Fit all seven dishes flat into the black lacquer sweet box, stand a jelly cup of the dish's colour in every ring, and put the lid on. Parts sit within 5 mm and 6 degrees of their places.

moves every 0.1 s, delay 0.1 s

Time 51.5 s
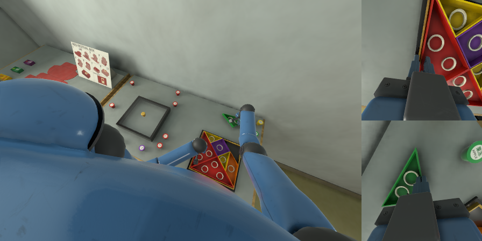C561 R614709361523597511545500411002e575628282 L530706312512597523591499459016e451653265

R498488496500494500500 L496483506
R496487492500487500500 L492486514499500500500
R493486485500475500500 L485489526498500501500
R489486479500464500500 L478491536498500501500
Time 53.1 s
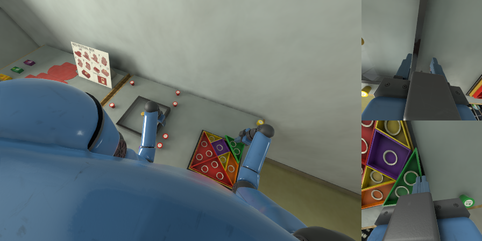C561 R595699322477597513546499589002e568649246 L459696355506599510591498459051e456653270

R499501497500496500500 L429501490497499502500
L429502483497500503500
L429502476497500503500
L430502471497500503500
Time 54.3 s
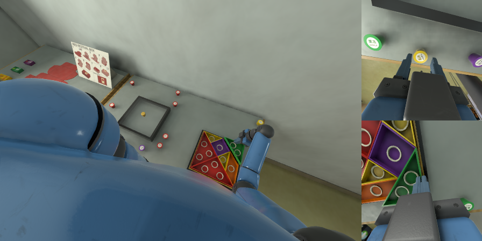C561 R594699321476597511541500591002e568649246 L391702325501600500592499460051e450653273

hold
hold
hold
R500502500499500500500 L500501500
R500505500 L500503500
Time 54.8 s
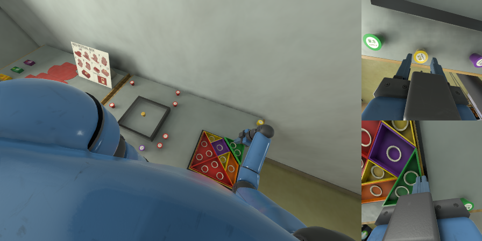C561 R594699321476597511541500591002e568649246 L391702325500600500592499460051e450653273

R500506500 L499505500
R500506499 L499505501501500501500
R499506499 L499505501
R498506500 L500506500
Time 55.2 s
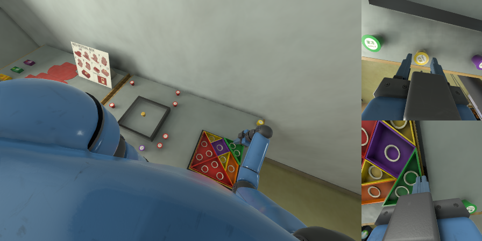C561 R594702321476597510541501591002e568649246 L390705325500600500592500461051e450653272

R498506500 L500506500
R498507499 L500505500
R499507500 L500504500
R500506500
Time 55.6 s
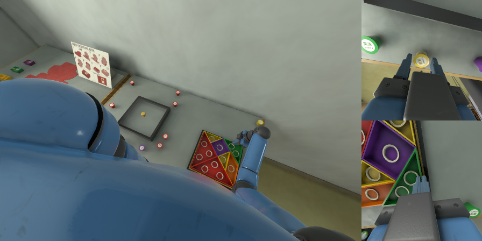C561 R593706321476597510541501591002e567649246 L390707325500600500592500461051e450653272

R500503500 L500501499
R500502499 L500501500
hold
R500500500
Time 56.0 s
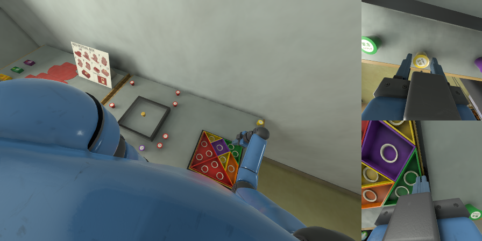C561 R593707321476597510541501591002e567649246 L390708325500600500592500461051e450653272

hold
hold
R500500500500500500514 L500500499500500500497
hold
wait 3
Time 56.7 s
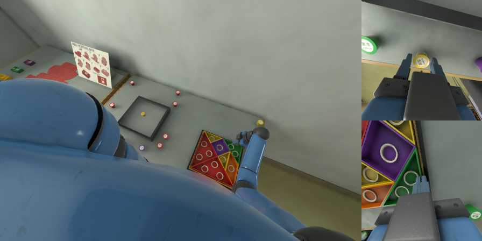C561 R594707321476597510541501591007e567649246 L390708325500600500592500460051e451653272

L500499500500500500497
hold
L500500500500500500497
hold
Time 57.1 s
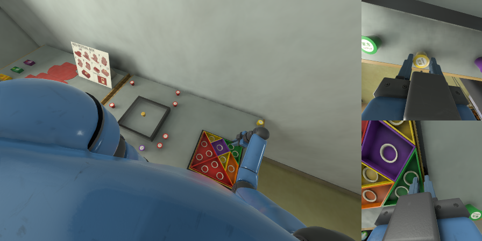C561 R594707321476597510541501591016e567649246 L390708325500600500592500461045e451653272

L500500500500500500497
hold
L500500500500500500497
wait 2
R500495500 L500495500
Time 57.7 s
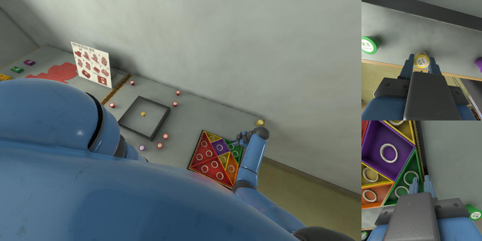C561 R594707321476597510541501591016e567649246 L390708325500600500592500461040e450653272

R500486500 L500488500
R504483501499500499534 L504481501
R510485504499500498500 L512476502
R520489509499501497500 L527474504
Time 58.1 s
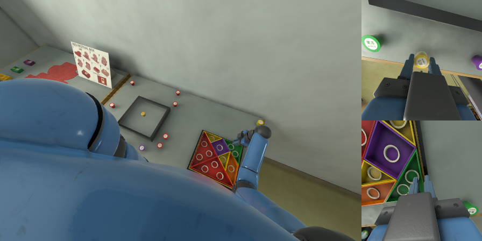C561 R594703321477597510541501591016e568649246 L391703325500600500592501461040e451653272

R533493514498502495500 L542475507
R543497517497502494500 L554478509
R549499520496502493500 L562484509
R552501521496502492500 L566489509
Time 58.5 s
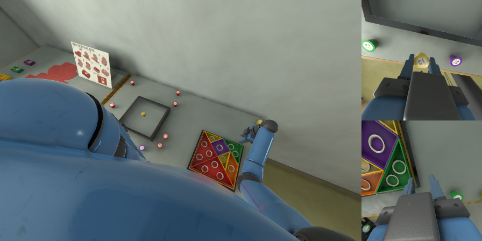C561 R607699327484598507543500590047e575645255 L408692328499600500592501461040e456653267

R552502521497502491500 L566493508
R547503520497502492500 L565497507
R539503516497502493500 L565500506
R528503511498502495500 L565502505
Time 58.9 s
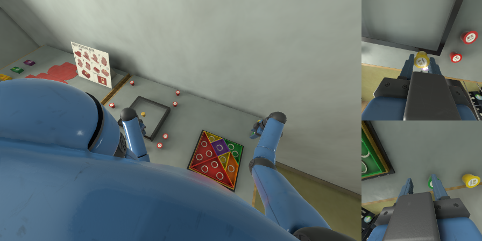C561 R629701336495600502546501589050e587633270 L436689332499600500592501460040e459653258

R515504506 L565504504
R506503503500500498500 L565505503
R502501501 L565505503
L564505502
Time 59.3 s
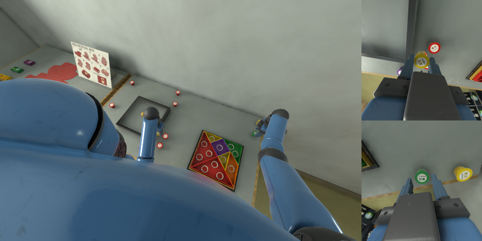C561 R638702339500600500547500588050e592626276 L465690334499600500592501460040e455653257

L564506501
L565506500
L565506500
L564505499
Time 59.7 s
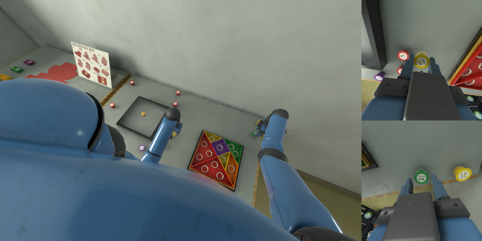C561 R638702339501600500547500588050e592626276 L493693334499600500592501460040e456653267

L563505497
L563505496
L563504495
L563504495
